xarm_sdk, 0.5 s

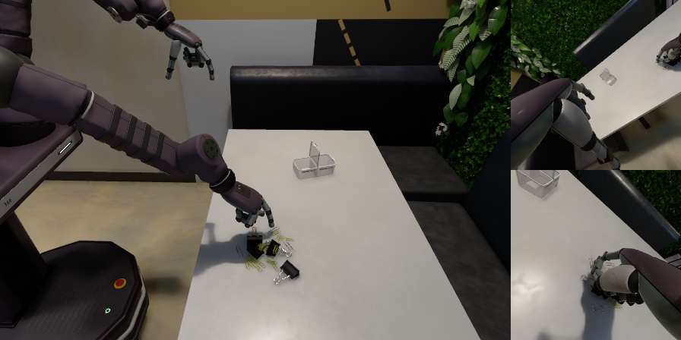R 762 -115 38, -9 0 -100, 100 0 -9, 0, tips 35 89 106, 29 118 140, 6 32 67, -9 29 61, -21 30 56. L 581 237 320, 0 0 -100, -100 0 0, 82, tips 15 25 137, 15 -109 141, 7 -35 80, -9 -32 70, -22 -32 63. Camera 827 -710 634, -4 82 -57, 100 4 -1
right.set_servo_cartesian([761.9, -114.8, 37.6, -174.8, 0.1, 90.1])
right.set_gripper_position(0)
right.move_thumb(34.7, 89.0, 105.6)
right.move_index(29.5, 117.7, 140.4)
right.move_middle(5.6, 31.6, 67.0)
right.move_ring(-8.5, 28.9, 61.0)
right.move_little(-21.0, 30.1, 55.9)
left.set_servo_cartesian([580.5, 237.1, 319.6, 179.9, 0.0, -90.0])
left.set_gripper_position(609)
left.move_thumb(15.1, 24.7, 137.3)
left.move_index(15.1, -109.4, 140.5)
left.move_middle(6.7, -34.9, 80.2)
left.move_ring(-9.1, -32.2, 70.4)
left.move_little(-22.1, -31.8, 62.8)

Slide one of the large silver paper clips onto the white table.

right.set_servo_cartesian([762.6, -112.8, 20.9, -175.0, 0.0, 90.1])
right.move_thumb(34.6, 89.4, 105.2)
right.move_middle(5.7, 31.4, 67.2)
right.move_little(-21.2, 30.1, 56.7)
left.set_gripper_position(607)
left.move_thumb(15.0, 24.4, 137.4)
left.move_index(15.4, -109.3, 140.6)
left.move_middle(6.7, -35.0, 80.6)
left.move_ring(-9.2, -32.0, 70.8)
left.move_little(-21.9, -31.3, 63.2)
